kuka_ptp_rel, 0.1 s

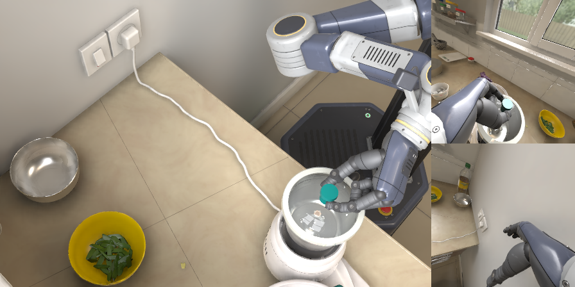R joints -65 97 35 72 -74 -108 -2, 481 53 424, 0 0 -100, 100 0 0, 96, tips 15 -12 123, 21 106 124, 4 106 125, -13 107 122, -28 104 102. L joints 7 70 70 128 -24 -98 2, 342 540 285, 79 5 -61, 5 -100 -2, 8, tips 16 -31 124, 16 -62 125, 7 -45 63, -10 -43 55, -22 -42 50. Torso joints 655. Camera 547 884 1072, -3 -48 -87, -100 3 2

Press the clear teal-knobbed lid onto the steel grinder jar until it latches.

R: PTP_REL {A1 -0.04, A2 -0.01, A3 -0.04, A4 0.09, A5 -0.03, A6 -0.04, A7 -0.04}
L: PTP_REL {A1 0.25, A2 0.21, A3 -0.27, A4 -0.04, A5 -0.20, A6 -0.26, A7 -0.02}
L: GRIP(13.5)
L: SET_thumb({thumb_x 0.0, thumb_y 4.2, thumb_z 0.0})
L: SET_index({index_x 0.0, index_y -3.3, index_z 0.0})
L: SET_middle({middle_x 0.0, middle_y 0.0, middle_z 1.0})
L: SET_ring({ring_x 0.1, ring_y 0.6, ring_z 1.1})
